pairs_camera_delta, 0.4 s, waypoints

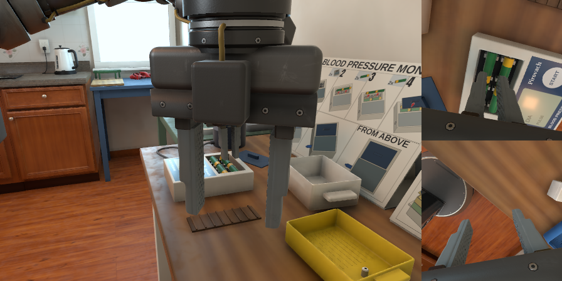R 18 50 239, 1 95 32, 95 9 -29, 54. L 43 28 654, 5 94 33, -95 14 -28, 15. Camera 310, -1 -95 -32

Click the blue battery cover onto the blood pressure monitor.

R: position x=-1 y=+0 z=+0 | L: position x=+75 y=-48 z=+138 rotation rx=-1.4 ry=-23.3 rz=-5.7 grip=+9
